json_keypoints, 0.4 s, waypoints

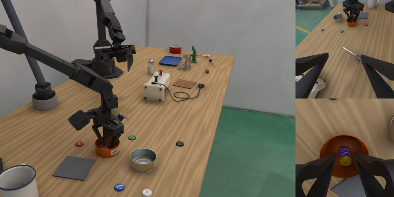R 381 -223 822, -1 -1 -100, 82 -57 0, 34. L 300 110 958, 35 -65 -68, -93 -29 -20, 66. Camera 703 -908 1332, -24 88 -41, 96 28 2
{"right": {"points": [382.6, -221.6, 941.7, 359.3, -208.0, 821.7, 403.4, -238.4, 821.6]}, "left": {"points": [258.4, 187.7, 1039.6, 260.1, 97.2, 949.8, 340.5, 122.3, 967.2]}}

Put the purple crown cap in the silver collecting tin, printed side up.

{"right": {"points": [382.8, -221.1, 933.9, 360.5, -205.5, 814.0, 404.7, -235.8, 813.8]}, "left": {"points": [258.6, 187.6, 1039.6, 260.7, 97.2, 949.9, 341.0, 122.3, 967.5]}}
